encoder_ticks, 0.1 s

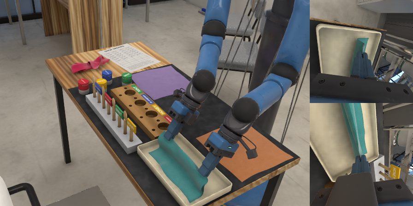R joints -45 30 58 -25 -65 -39, 576 158 74, 54 0 -84, 84 0 54, 2. L joints 19 7 92 11 -68 -111, 577 349 75, 54 0 -84, 84 0 54, 2. Torso joints 666. Base. Camera 1116 845 790, -47 -69 -56, -84 53 6
1539,2390,2703,1769,1305,1601,2,2268,2124,3096,2173,1277,787,2,666,0,0,2048

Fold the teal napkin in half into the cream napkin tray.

1528,2376,2707,1754,1312,1619,4,2276,2106,3096,2185,1298,774,5,666,0,0,2048
